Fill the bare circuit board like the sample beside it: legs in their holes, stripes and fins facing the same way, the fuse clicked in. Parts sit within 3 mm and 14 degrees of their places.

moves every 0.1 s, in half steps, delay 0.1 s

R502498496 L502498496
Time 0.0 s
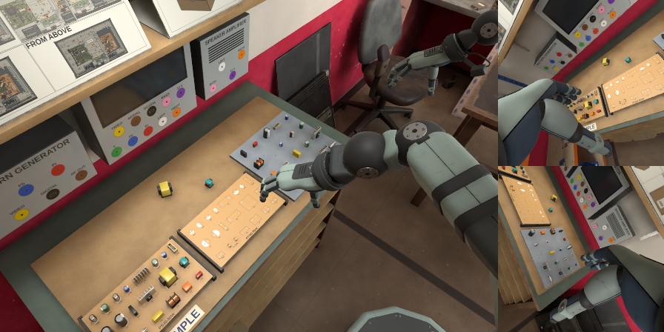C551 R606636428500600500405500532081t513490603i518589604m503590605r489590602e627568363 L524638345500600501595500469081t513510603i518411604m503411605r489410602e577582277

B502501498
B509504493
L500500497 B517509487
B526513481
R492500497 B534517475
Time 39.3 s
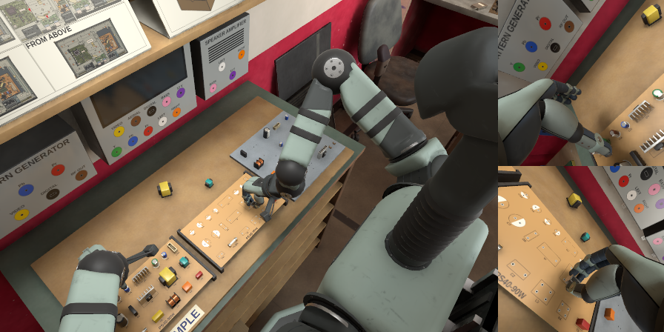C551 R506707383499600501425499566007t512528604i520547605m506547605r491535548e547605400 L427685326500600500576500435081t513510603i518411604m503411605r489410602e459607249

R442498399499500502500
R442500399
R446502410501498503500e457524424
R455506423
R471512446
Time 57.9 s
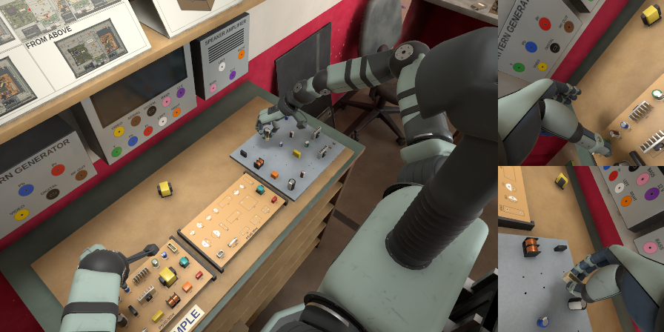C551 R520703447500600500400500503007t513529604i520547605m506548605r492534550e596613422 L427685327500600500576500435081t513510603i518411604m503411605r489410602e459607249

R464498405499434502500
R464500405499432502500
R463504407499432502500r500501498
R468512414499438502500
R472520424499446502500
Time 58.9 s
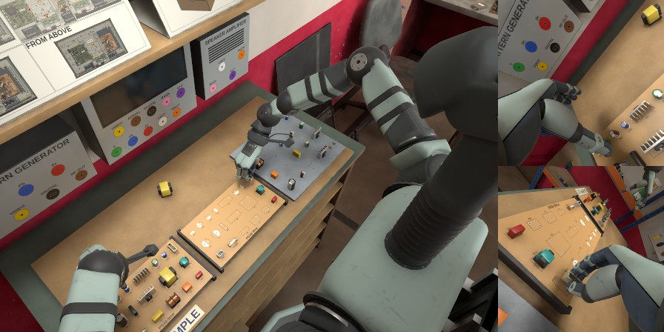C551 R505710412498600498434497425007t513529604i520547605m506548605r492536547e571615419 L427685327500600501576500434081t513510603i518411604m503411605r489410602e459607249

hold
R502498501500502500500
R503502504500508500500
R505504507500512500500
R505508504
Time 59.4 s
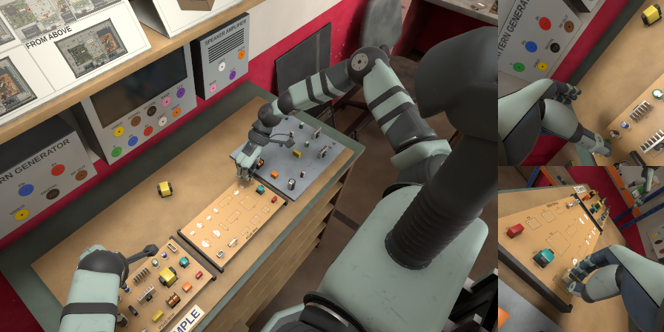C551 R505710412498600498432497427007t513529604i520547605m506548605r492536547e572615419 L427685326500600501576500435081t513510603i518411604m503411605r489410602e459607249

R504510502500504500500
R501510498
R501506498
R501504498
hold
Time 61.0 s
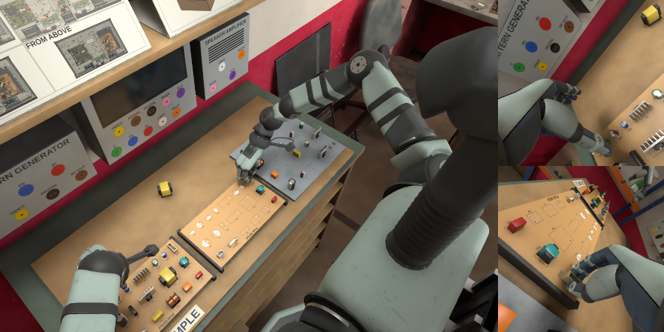C551 R505714413498600498429497429007t513529604i520547605m506548605r492536547e572617419 L427685326500600501576501435081t513510603i518411604m503411605r489410602e459607249

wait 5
R503500499
hold
R503502499
hold
R501506498
R503508499
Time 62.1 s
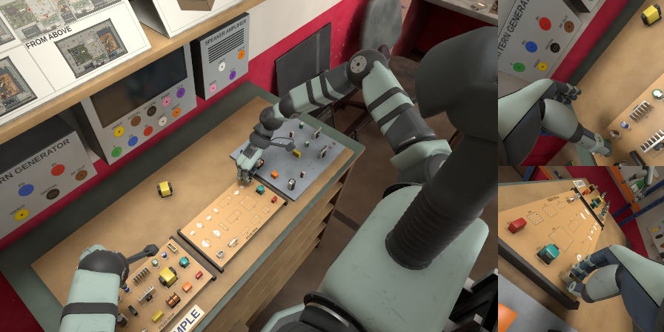C551 R505714413498600498429497429007t513529604i520547605m506548605r492536547e572617419 L427685326500600501576500435081t513510603i518411604m503411605r489410602e459607249

R502498501
R502492501
hold
hold
hold
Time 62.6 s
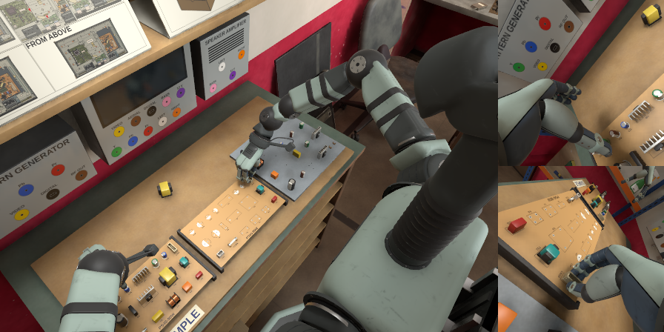C551 R505714413498600498429497429007t513529604i520547605m506548605r492536547e572617419 L427685326500600501576500434081t513510603i518411604m503411605r489410602e459607249

hold
R503496499
R503492499
R503490499
R501490498
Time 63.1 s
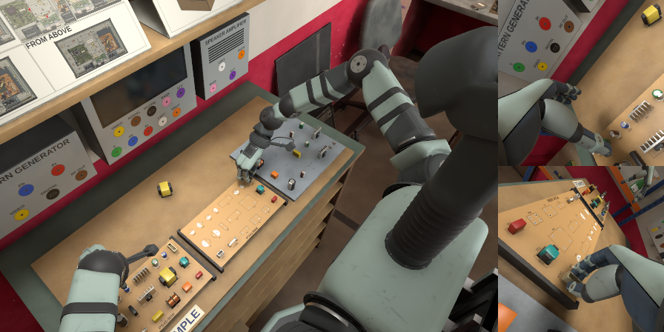C551 R505713413498600498429497429007t513529604i520547605m506548605r492536547e572617419 L427685326500600501576500435081t513510603i518411604m503411605r489410602e459607249

R501492498
hold
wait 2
R503500499
hold
R503502499
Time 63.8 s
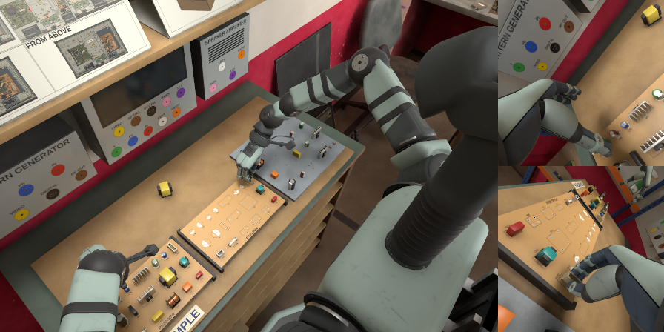C551 R505712413498600498429497429007t513529604i520547605m506548605r492536547e572616419 L427685326500600501576500434081t513510603i518411604m503411605r489410602e459607249

R503504499t503511497m499494498
R503506499
hold
R501502498500496500500
R501500498500490500500
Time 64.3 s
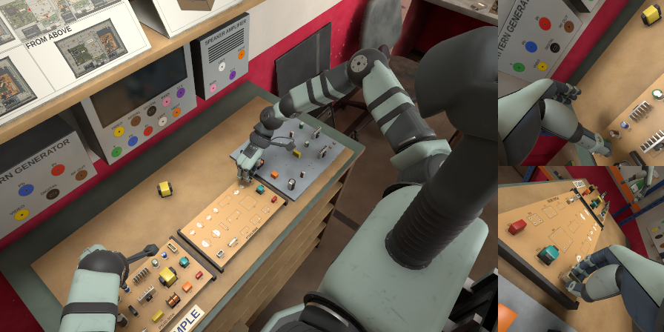C551 R506713413498600498430497429007t514528604i520547605m505547605r492536547e572617419 L427685327500600501576500434081t513510603i518411604m503411605r489410602e459607249

R501500498
R503500499500504500500t500512496m500496498
R504500500500512500500
R504498502500516500500
hold
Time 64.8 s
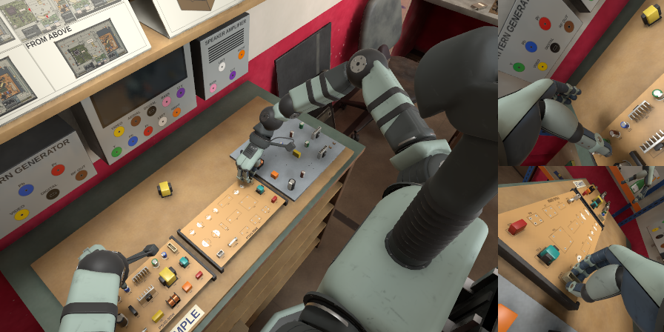C551 R506713413499600498428497430007t513528604i520547605m505548605r492536547e572617419 L427685326500600501576500434081t513510603i518411604m503411605r489410602e459607249

R500500500500496500500
R501500498500488500500
R504500495500486500500
R505498498
R506498501500502500500
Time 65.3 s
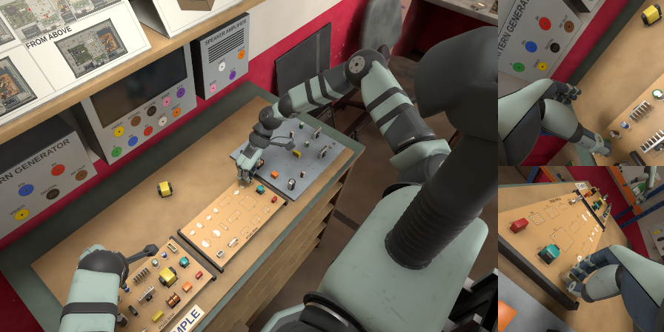C551 R505713413499600498432497427007t513528604i520547605m505548605r492536547e571617419 L427685326500600501576500435081t513510603i518411604m503411605r489410602e459607249

R504500502500512500500
R501500503500516500500
R499500502
R497500501502496501500
R498500499502488501500
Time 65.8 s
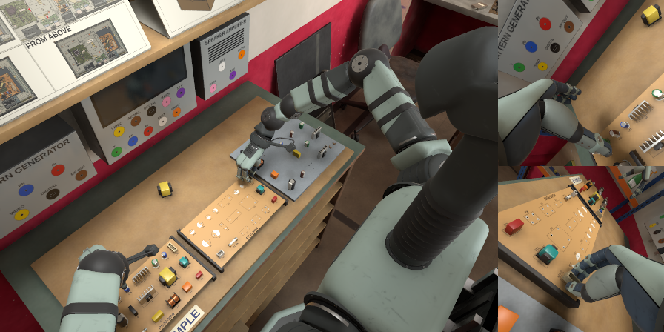C551 R505713413499600498427497432007t513528604i520547606m505548605r492536547e572617420 L427685326500600501576501435081t513510603i518411604m503411605r489410602e459607249

R499500497500484500500
R500500496
R503500495500504500500
R504498495500512500500
R506496496500514500500
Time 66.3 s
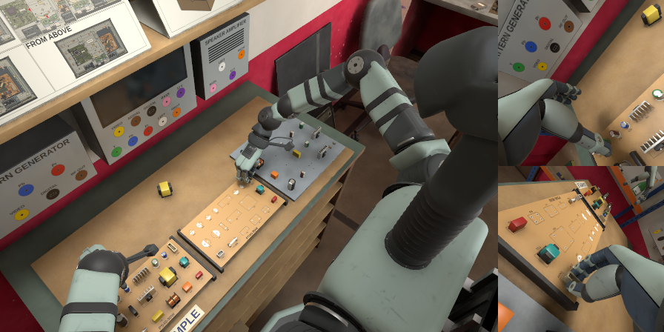C551 R505714413499600498430498428007t513528604i520547605m505548605r492536547e570617419 L427685327500600500576500434081t513510603i518411604m503411605r489410602e459607249

R505498498
R504500502500498500500
R501500503500492500500
R502502501
R503504499
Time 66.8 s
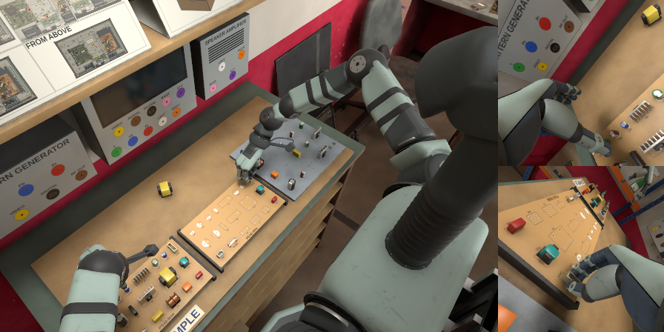C551 R505714413499600498429498429007t513528604i520547605m505548605r492536547e571617419 L427685326500600501576500435081t513510603i518411604m503411605r489410602e459607249

R503506499
R502506501
hold
R502500501
hold
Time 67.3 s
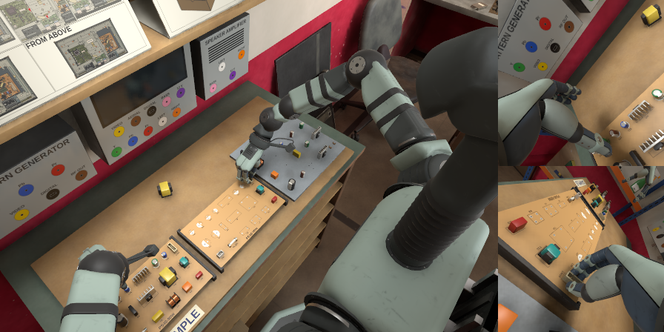C551 R505714413498600498429498429006t513528604i520547606m505547604r492536547e571617419 L427685326500600501576500435081t513510603i518411604m503411605r489410602e459607249

hold
R503500499
hold
hold
R502500501500498500500
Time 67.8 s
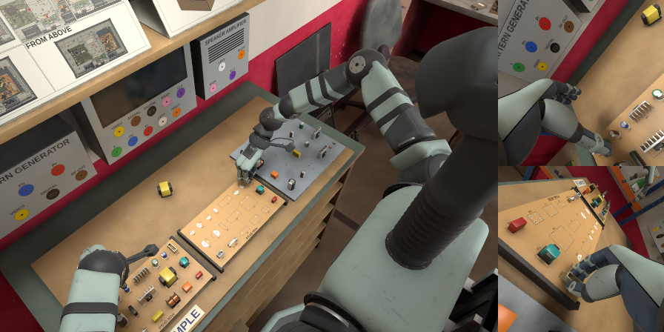C551 R505714413499600498429498429006t513528604i520547606m505548605r492536547e571617419 L427685326500600501576500434081t513510603i518411604m503411605r489410602e459607249

R503500499500492500500
R503502499500488500500
R501502498500486500500t500511496
hold
R503500499500504500500
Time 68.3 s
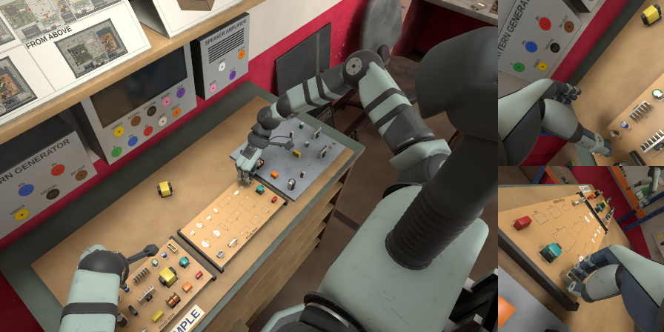C551 R505714413499600498436498424007t513528604i520548606m505547604r492536547e569617418 L427685326500600501576500434081t513510603i518411604m503411605r489410602e459607249

R502500501499516502500
R504500502499520502500
R504500502500520500500
R504502502500516500500
R502502501500508500500
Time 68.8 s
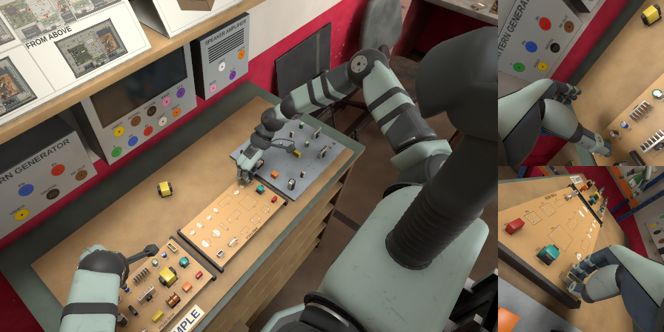C551 R506714413498600498425497434007t512529604i520547605m505548605r492536547e573617420 L427685326500600501576500435081t513510603i518411604m503411605r489410602e459607249

R500502500500494500500
R501502498500484500500
R501504498500488500500
R501506498500494500500
hold
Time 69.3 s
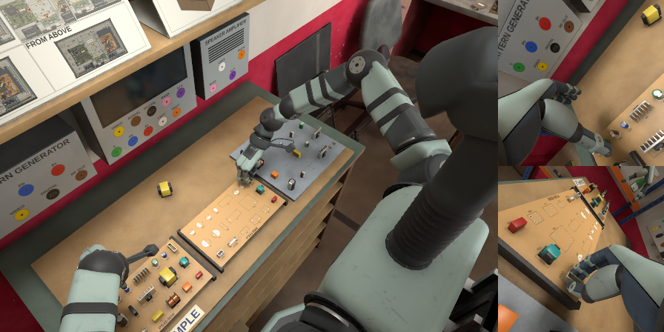C551 R505714413498600498429497430006t513528604i520547605m505548604r492536547e571617419 L427685326500600501576500434081t513510603i518411604m503411605r489410602e459607249

R502498501500500500500
hold
hold
hold
hold
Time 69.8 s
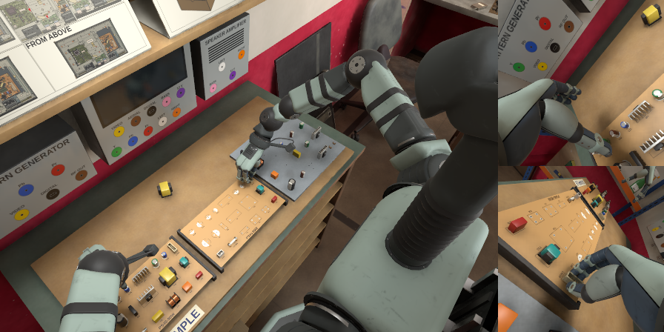C551 R505714413498600498429497429007t513528604i520547605m505548605r492536547e571617419 L427685326500600501576500434081t513510603i518411604m503411605r489410602e459607249

hold
R503498499
R503494499
R503490499
R503486499
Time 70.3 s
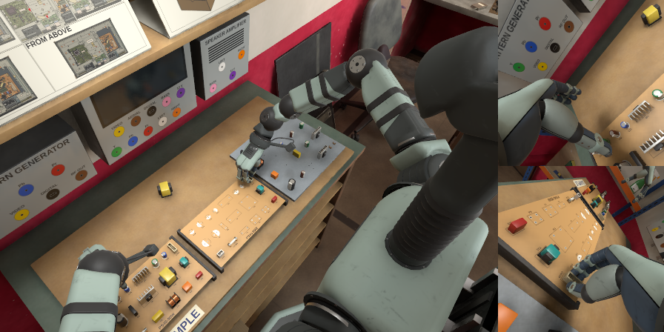C551 R505713413498600498429497429007t513528604i520547605m505548605r492536547e571617419 L427685327500600500576500435081t513510603i518411604m503411605r489410602e459607249

hold
hold
hold
hold
R500498500496498498500
R498500499492498494500
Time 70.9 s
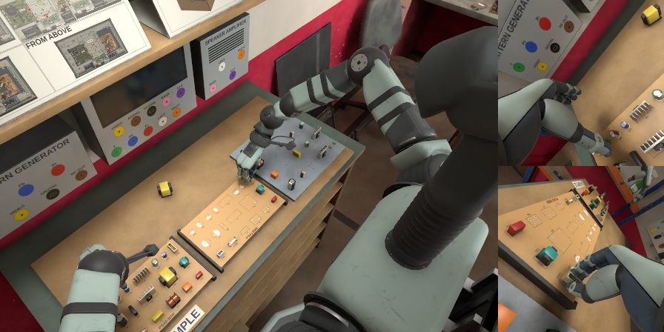C551 R506712413498600498429497429007t512528604i520547605m505548605r492536547e572615419 L427685327500600501576500435081t513510603i518411604m503411605r489410602e459607249

R497502501492498494500
R500504500
R503504499
R503504499
R503502499500498500500
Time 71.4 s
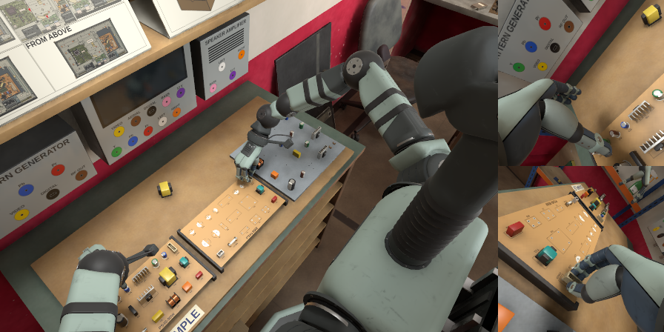C551 R505713413502600493430496429007t512528604i520547605m505548605r492536547e570618419 L427685327500600500576500434081t513510603i518411604m503411605r489410602e459607249

R501500498500492500500
hold
R504500497499502502500
R505500498499512502500
R504498502500514500500
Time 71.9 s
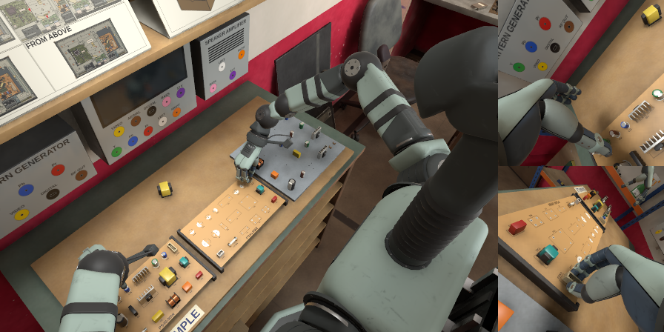C551 R505714413501600493431496428007t512528604i520547605m505548605r492536547e570618419 L427685326500600501576500435081t513510603i518411604m503411605r489410602e459607249

hold
R500498500500496500500
R500500500500488500500
R503500499500486500500
hold
